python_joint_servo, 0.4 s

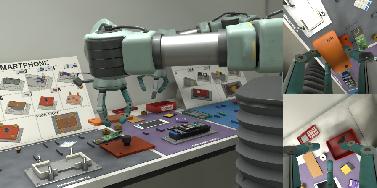R joints 94 35 -105 63 -123 80 4, 700 -349 83, 33 -17 -93, -94 -10 -32, 58, tips 0 -37 138, 32 19 139, -31 19 139. L joints 88 26 -83 84 -132 118 -9, 563 130 110, 0 0 -100, 89 -45 0, 55, tips 0 47 148, 23 -20 146, -21 -20 147. Torso joints 329. Base. Camera -11 897 379, 51 -83 -20, -86 -51 -5
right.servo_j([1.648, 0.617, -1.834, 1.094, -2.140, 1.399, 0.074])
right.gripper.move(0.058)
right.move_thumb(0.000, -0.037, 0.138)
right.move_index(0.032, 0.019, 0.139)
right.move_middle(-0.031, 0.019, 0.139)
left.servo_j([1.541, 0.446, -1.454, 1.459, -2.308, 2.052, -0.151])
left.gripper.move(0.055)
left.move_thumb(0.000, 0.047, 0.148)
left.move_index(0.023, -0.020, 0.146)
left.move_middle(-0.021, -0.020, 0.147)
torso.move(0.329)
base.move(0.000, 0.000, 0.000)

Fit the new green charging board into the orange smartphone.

right.servo_j([1.725, 0.959, -1.840, 1.671, -2.098, 1.374, -0.066])
right.gripper.move(0.057)
right.move_thumb(0.000, -0.036, 0.138)
left.servo_j([1.542, 0.446, -1.455, 1.456, -2.307, 2.053, -0.153])
left.gripper.move(0.041)
left.move_thumb(0.000, 0.013, 0.139)
left.move_index(0.013, 0.003, 0.139)
left.move_middle(-0.012, 0.004, 0.139)
